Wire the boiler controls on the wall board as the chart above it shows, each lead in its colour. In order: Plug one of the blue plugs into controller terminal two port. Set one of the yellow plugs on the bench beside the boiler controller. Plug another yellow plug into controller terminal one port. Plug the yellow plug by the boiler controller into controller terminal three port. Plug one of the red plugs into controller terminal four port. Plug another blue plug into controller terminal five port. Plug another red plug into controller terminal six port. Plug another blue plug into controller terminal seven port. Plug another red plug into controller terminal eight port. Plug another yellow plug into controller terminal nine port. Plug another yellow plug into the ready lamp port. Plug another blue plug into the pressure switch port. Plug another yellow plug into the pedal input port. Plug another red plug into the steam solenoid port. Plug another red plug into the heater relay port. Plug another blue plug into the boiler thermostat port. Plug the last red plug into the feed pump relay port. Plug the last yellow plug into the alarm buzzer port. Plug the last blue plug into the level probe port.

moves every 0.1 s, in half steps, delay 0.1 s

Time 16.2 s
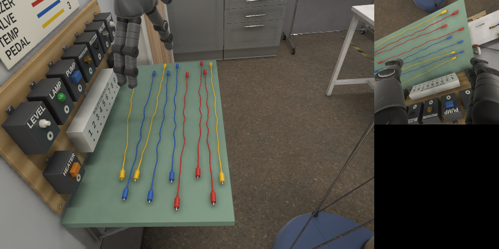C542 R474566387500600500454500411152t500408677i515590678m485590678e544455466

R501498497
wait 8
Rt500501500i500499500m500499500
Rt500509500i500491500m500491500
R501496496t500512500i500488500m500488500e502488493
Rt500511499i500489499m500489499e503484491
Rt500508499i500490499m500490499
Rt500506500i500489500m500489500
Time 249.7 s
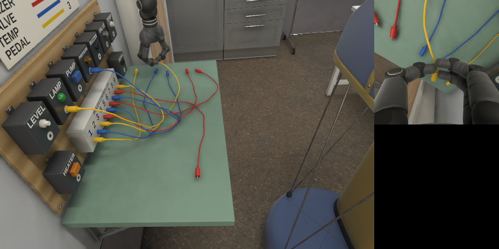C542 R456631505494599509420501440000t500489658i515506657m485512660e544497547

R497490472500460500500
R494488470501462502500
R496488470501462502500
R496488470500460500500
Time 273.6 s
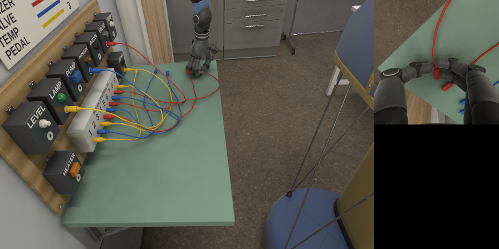C542 R506651507492599507432500427006t500483658i515505659m485516660e582515569

hold
Ri500492496
Rm500489495
hold
hold
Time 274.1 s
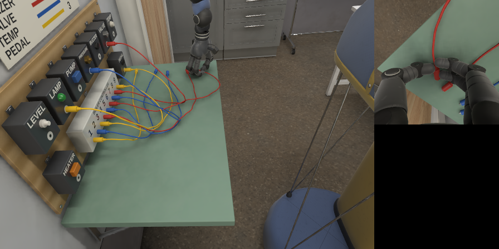C542 R507651508492599507432500427003t500485658i515505659m485516660e582515569

R502496499
R502486499
R501474497t500509495m500490496
R503468497t500508496i500494497m500492496
R503468497
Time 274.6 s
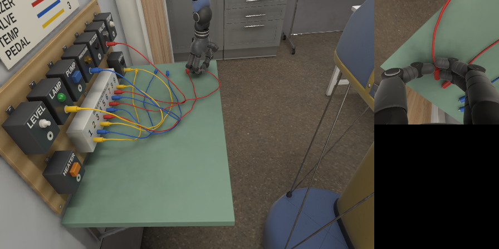C542 R506648508492599507432500427003t500485658i515505659m485516660e583515569

R501478497m500492496
hold
hold
hold
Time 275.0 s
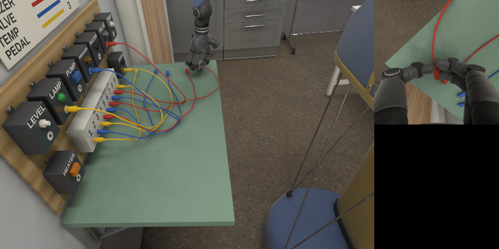C542 R507645507492599507432500427003t500485658i515505659m485516660e584514569

hold
R503476495t500511494i500492496m500489495
R502458487t500512493i500491495
R500456451500496500500m500488494e476480491
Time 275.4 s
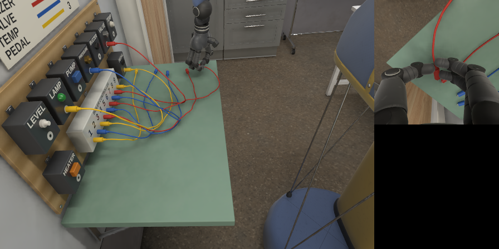C542 R507642507492599507432500426003t500485658i515504659m485516660e584514569

R499468416500490500500i500491495e439480476
R497478391502486499500e414484466
R497486385502486499500e411488462
R496488383500486500500e407486455
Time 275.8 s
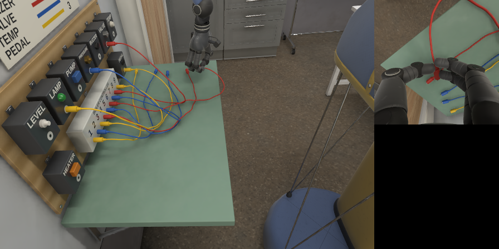C542 R506636489492599507438500422002t500485658i515504659m485516660e573510565

R499490384500486500500e407492451
R499490384500484500500e408496447
R501490386498484501500e409496438
R499488384498486501500e407490430
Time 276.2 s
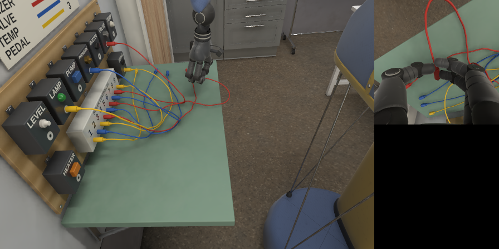C542 R505635465491599506447500415002t500485658i515504659m485516660e551507553

R499488384500486500500t500513493i500490495m500487494e407492426
R497488385499486498500t500512493i500491495m500488494e412498422
R500490386499486498500e418500420
R500488386498486501500e423498414
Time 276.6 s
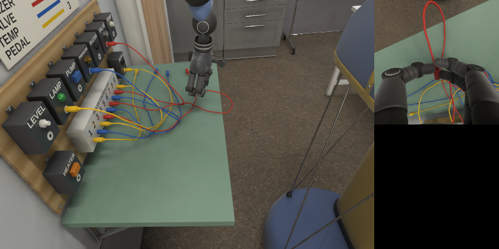C542 R504633441490599505456500410002t500485658i515504660m485516661e530505536

R499490384498486501500e424496407
R499490384500486500500e428498404
R499488384500484500500e434496404
R499488384498484501500e442498403
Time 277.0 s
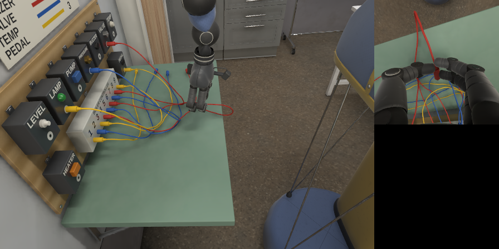C542 R503631417490599504465500406002t500485658i515504660m485516661e512503514

R497488385498486501500e447500400
R496488387498486501500e453502400
R494490388500486500500e457494398
R485490387499486503500e464462386
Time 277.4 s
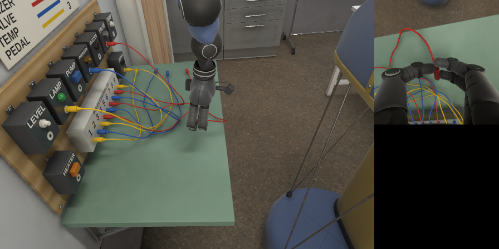C542 R502629393489599503476500403002t500485658i515504660m485516661e499502491

R475490388499486503500e471460389
R462486393498486501500t500513492i500490494m500487493e479478401
R450488401500488500500t500515491i500489493m500485492
R431490415498488501500t500513492i500490494m500487493
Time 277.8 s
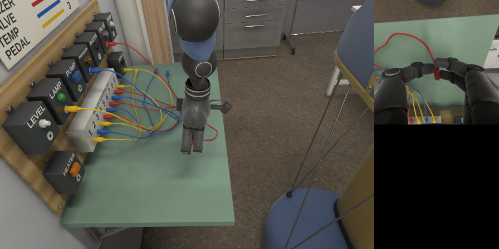C542 R495627370489599502486500401002t500485658i515504660m485516661e492495466

R420492426498490501500t500513493i500491494m500487494
R406492441499492503500t500514492i500490494m500486493e494500458
R400494454499494503500t500516491i500488493m500485492e495500461
R393494464499496503500t500517489i500487492m500483491e496506470
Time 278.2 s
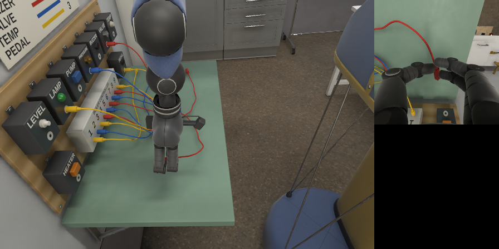C542 R477626356489599501492500400002t500486658i515504660m485516661e490495453

R392494469499496503500e496508470
R392496473499496503500t500517489e496508463
R395498476499496503500
R403504482
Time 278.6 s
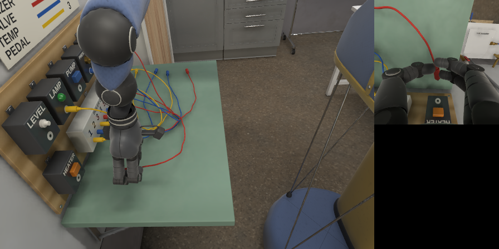C542 R454626349489599501495500400001t500486658i515504660m485516661e489496445

R412508490
R429510496
R448510503
R475504502e499506484
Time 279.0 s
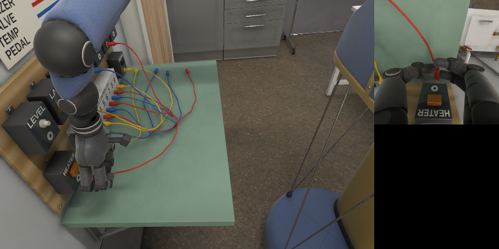C542 R436628347489599500496500400001t500486658i515504660m485516661e488499439

R494498500t500516490m500484491e499502492
R501496497t500513492i500490494m500487493e500500494
Rt500513493e499506496
hold
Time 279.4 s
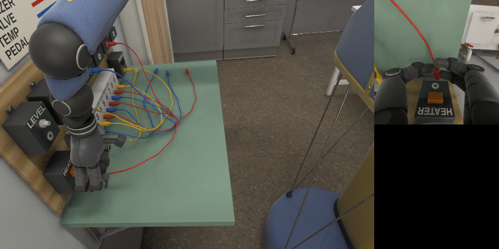C542 R434628348488599500496500400002t500486658i515504660m485516661e488499437

hold
hold
hold
R499496498504504499500
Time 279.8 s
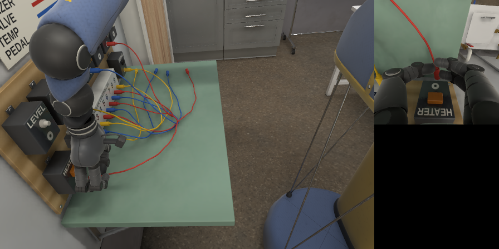C542 R434629348488599500496500400002t500486658i515504660m485516661e488500437

R495498497508510497500
R490498495511518496500
R486498496512520498500
R482498498510516499500t500514492m500486493
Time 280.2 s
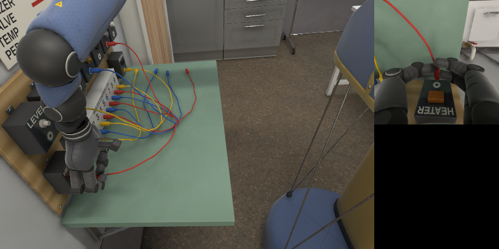C542 R432629347490599507487505401002t500486659i515504660m485516661e488500431

R479498501t500513492m500487493
R479498501
R483498499
R483498499
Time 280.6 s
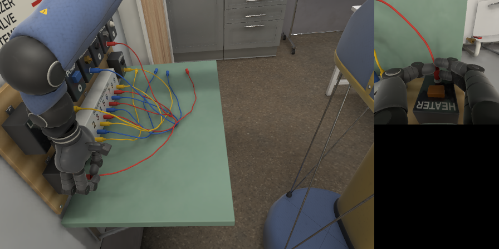C542 R428629348491599510482509402002t500486658i515504660m485516661e488502425

R480498498t500514491i500489493m500486492
Rt500516490i500488492m500484492
Rt500518489i500486491m500483491
hold
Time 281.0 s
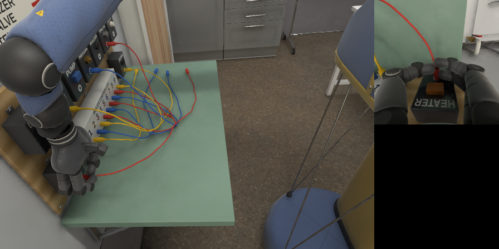C542 R426629348491599510482509402002t500485659i515504660m485515661e488502423

hold
R491498499502502499500
R494498500t500516490i500489493m500485492
R500498500t500507495i500500497m500493495
R503498501t500496499i500513500m500502498
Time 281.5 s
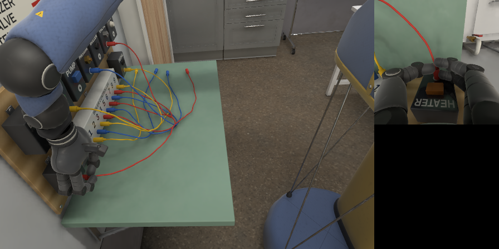C542 R426629348491599511481509402001t500485659i515503660m485515661e488502423

Rt500492500i500513500m500505499
R503496503t500491501i500516501m500505500
R503496503i500509501m500505500
R509492501t500498500i500504500m500504500
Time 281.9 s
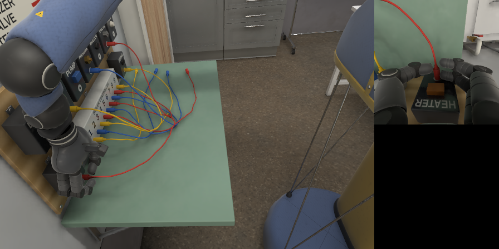C542 R426629348491599511481509402017t500479658i515517660m485519660e488502424

R523486499t500501500
R543474496t500501500m500501500e503476514
R565460493m500499500e508442510
R584454499m500498500e509436520
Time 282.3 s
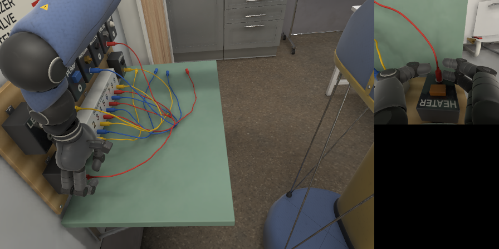C542 R430626348491599511481509402022t500477659i515521660m485523660e488499426

R598462509500504500500e506456536
R604480522499506498500e502482550
R606492532499508498500e500496557
R603500537499510498500e505480545
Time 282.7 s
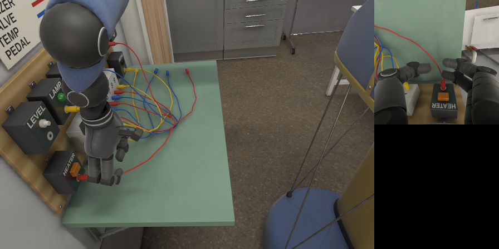C542 R450619350490599511479509403021t500477659i515521660m485521660e490488434

R606502538499510498500e510462535
R606500540499512498500e508472537
R602502546501512497500e504494543
R595506557499514498500e504504556
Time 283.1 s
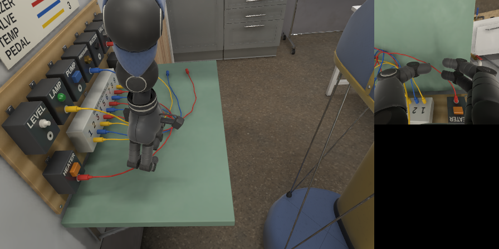C542 R472619359490599511472508404021t500477659i515521660m485521660e492482443

R585506571499518498500
R576508582499520498500
R564506588499522498500
R553508596500524500500e515508590
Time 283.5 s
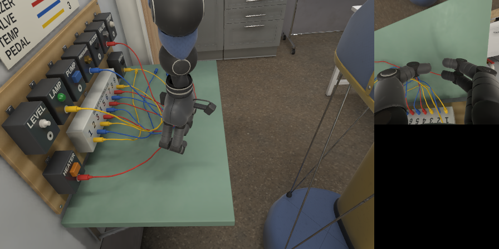C542 R490621373492599511460507408021t500477659i515521660m485521660e493482457

R543508602500524500500e521504594
R535508602500524500500e526506603
R528508607500526500500e533512609
R521506607500526500500e539512609
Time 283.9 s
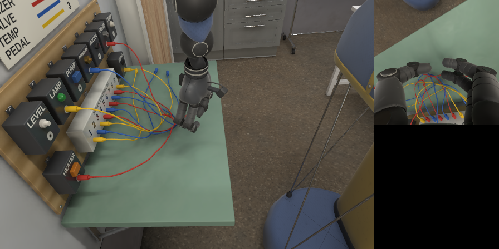C542 R499623395493599511445505417021t500477659i515521660m485521660e498483478

R516506609500526500500e546510611
R511506583500520500500e538510588
R507502540502510499500
hold
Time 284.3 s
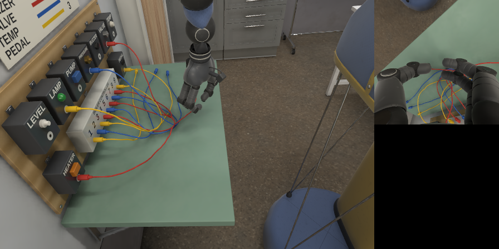C542 R503625417495599511431504428021t500477659i515521660m485521660e506485499

R500498494502500499500
hold
R502500525500506500500
R504502568500516500500
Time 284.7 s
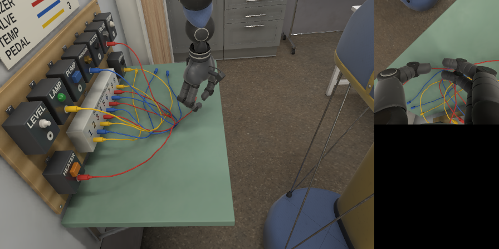C542 R503625417495599512430505429021t500477659i515521660m485521660e506485500

R505506602499524503500e562508604
R504508611499526503500
R501506609499526503500
R496506607500526500500e578516598
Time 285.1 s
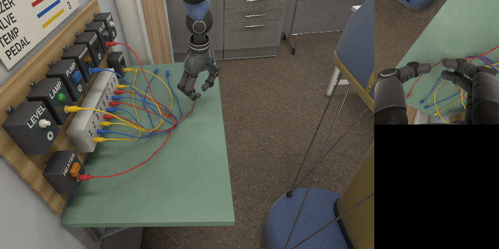C542 R504626436496599511420504440021t500477659i515521660m485521660e518487518

R492506606500526500500e579514590
R489506605501526502500e581516584
R485506606501526502500e581518578
R479506606501524502500e579520571
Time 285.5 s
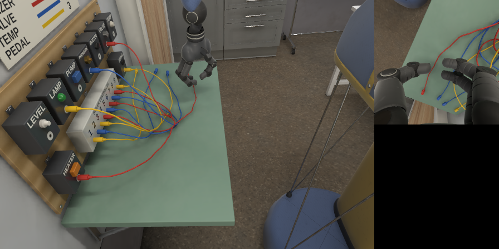C542 R502628459498599511410503456021t500477659i515521660m485521660e535490538

R469504603501524502500t500496500i500505500m500504500e570516559
R461506602501524502500e560516547
R448506591501522502500m500504500e546528537
R435504583501520502500e530544528
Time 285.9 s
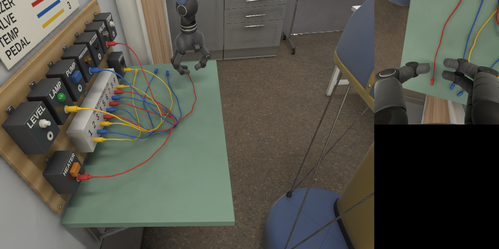C542 R496630482499599510404502473027t500474659i515524660m485524660e550493550

R423504572501516502500e508534510
R412502564501514504500e487512494
R411506555501514504500
R414512550501512502500
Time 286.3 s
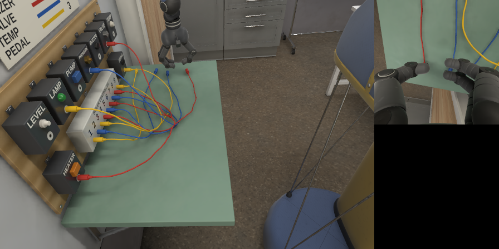C542 R480632499500600510401501486030t500473659i515526660m485526660e553498553

R437526538501508502500
R468536517
R494532502
R501514497e496524499
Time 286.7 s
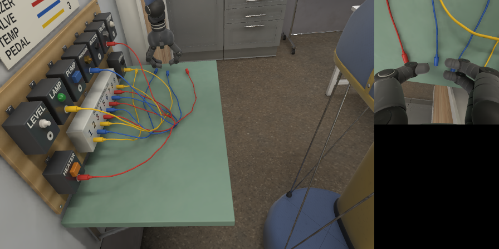C542 R466638507501600510400501492030t500473659i515526660m485526660e547501550

Re501514502
hold
hold
hold
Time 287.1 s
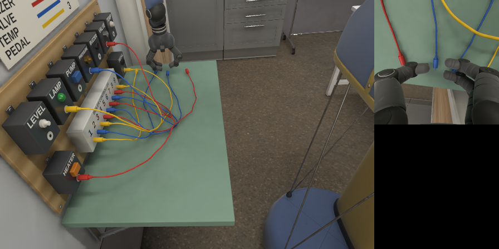C542 R466640507500599510400500492030t500473659i515526660m485526660e547504550

hold
hold
R503512495502502499500t500502500
R504528494t500505499i500497499m500497499
R504538494501502502500t500504500i500497500m500497500
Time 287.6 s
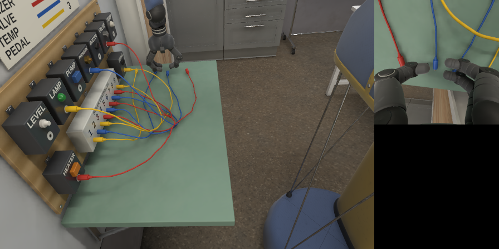C542 R466642507500599511400501493029t500474658i515526660m485526660e546504550

R505536496t500502499i500498499m500498499
R504530499t500506497i500495498m500495498
R504522499t500499500i500499500m500499500e495524497
R503512497t500502499i500496499m500496499e495522497
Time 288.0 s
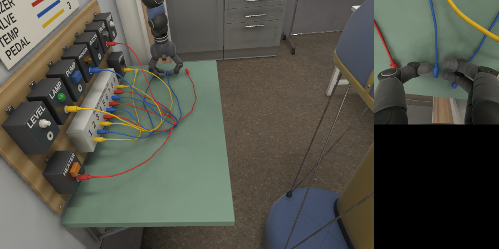C542 R467650507499599511400500494019t500480656i515521658m485521659e545508549

R501502497t500498501i500501501m500500501
Rt500503499i500497500m500497499
Rt500505498i500496499m500496499
Rt500508497i500493499m500493498
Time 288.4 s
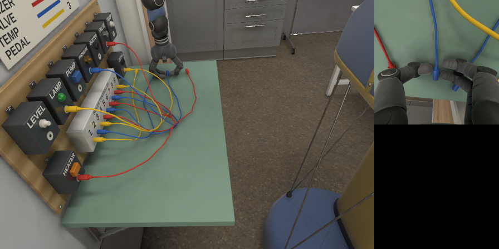C542 R467651506499599511400500493016t500480657i515519658m485519659e545510550

Rt500508497i500493498m500493498
Rt500507498i500494498m500493498
Rt500507498i500495499m500493498
Rt500508497i500495499m500493498
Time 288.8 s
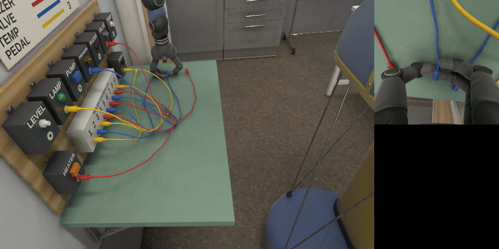C542 R467651507499599511400500493006t500486656i515513657m485515658e545511550

Rt500508496i500495498m500492497
R501496497t500509496i500494498m500491497
hold
Rm500490497
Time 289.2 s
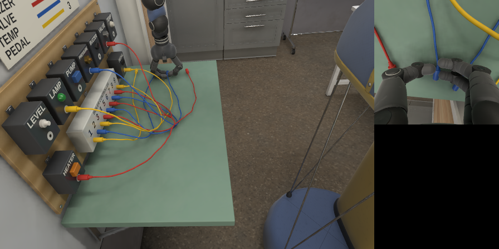C542 R467651507499599511400500493004t500487657i515511658m485515659e545510550

R502494499t500510495i500494497
R502484499m500489496
R502474499i500494497
R501468497t500507496i500496499m500491497
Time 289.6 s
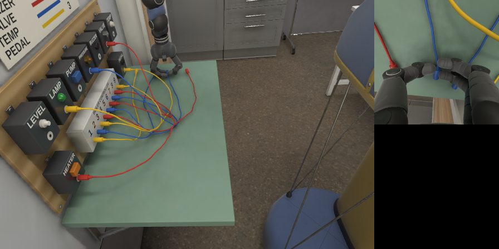C542 R467649507499599511400500493003t500487658i515510658m485515660e546510550

R503470497t500504498i500499500m500494498
R501480497
R501490497i500498499
Rt500505497
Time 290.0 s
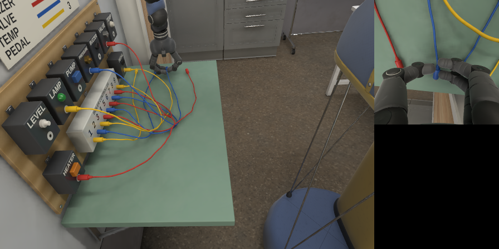C542 R467645507499599511400500493004t500486658i515511659m485515660e547508551

hold
hold
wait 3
R501476497t500506496m500493497
R501456497500496500500t500508496i500496498m500492497
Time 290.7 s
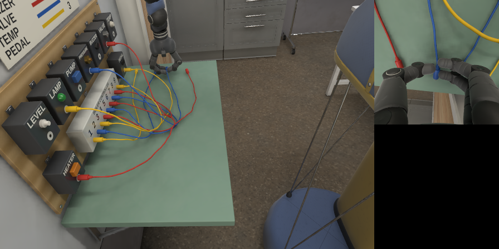C542 R467645507499599511400500493004t500486658i515511659m485515660e547508551

R497440491500484500500e501474497
R493438485502472499500e498468494
R489440480502466499500t500509495i500495498m500490496
R489446480500464500500i500495497
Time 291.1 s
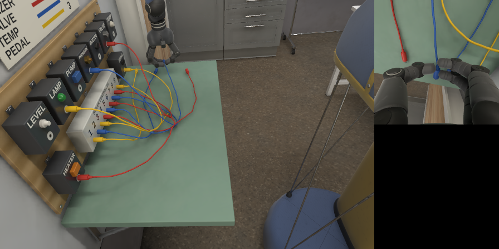C542 R465633505497599511402500479004t500487659i515511659m485515661e548502551

R487450481499462498500t500511493i500494496m500488494
R489452480501462497500t500513492i500492496m500487494
R489450479502462499500t500514491i500491495m500485493
R489450479500462500500t500516490i500490495m500484492e498474494
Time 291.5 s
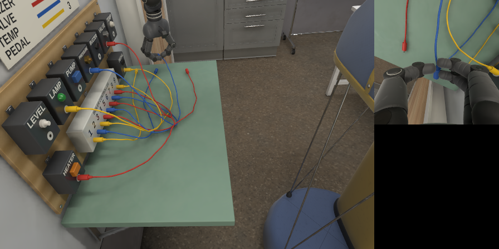C542 R462623501495599510412501453002t500487659i515509658m485515661e548497550

R489450480500462500500t500518488i500490494m500482491e501474496
R489450480500462500500i500490494e501476496
R489452480500464500500m500481490
R487450481500464500500i500490494
